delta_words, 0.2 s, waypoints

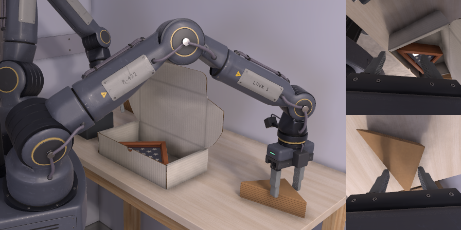R 292 546 978, 0 100 0, 87 0 49, 62. L -187 471 1303, 19 91 -38, 97 -11 21, 76. Base. Camera 598, 1 35 94, 100 -2 0

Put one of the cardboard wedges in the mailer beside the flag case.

R left 2 up 11 cw 1 close 2 L away 1 cw 1 B500500500
